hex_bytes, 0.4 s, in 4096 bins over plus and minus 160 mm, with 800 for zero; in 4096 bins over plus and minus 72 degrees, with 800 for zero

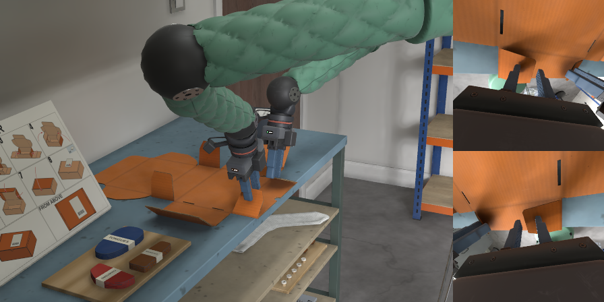R 105 681 1664, -14 95 -27, 45 31 84, 29. L 45 677 1549, 14 95 27, 45 -30 84, 34. Base. Camera 724, -1 35 94, 100 2 0

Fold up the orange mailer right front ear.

93D7145BB7DE800802DE17E674B5068DE7CA99D848800800800
